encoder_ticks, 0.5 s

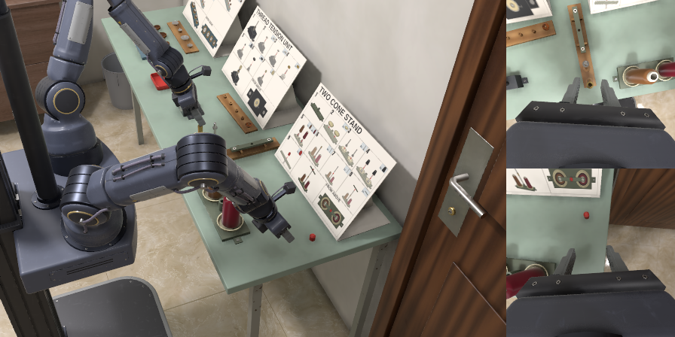R joints 27 44 16 110 70 -15 73, 534 -258 124, 49 9 -87, 18 -98 -1, 59. L joints 12 27 11 122 113 -18 40, 461 207 197, 38 -10 -92, -26 -97 -1, 40. Torso joints 573. Base. Camera 15 -1174 1302, 31 67 -67, 92 -39 4
2356,2544,2235,3297,2840,1881,2881,59,2181,2356,2168,3435,3335,1844,2503,40,573,0,0,2048

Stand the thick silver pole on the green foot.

2358,2546,2236,3297,2836,1880,2883,59,2100,2423,2035,3437,3135,1936,2708,40,573,0,0,2048
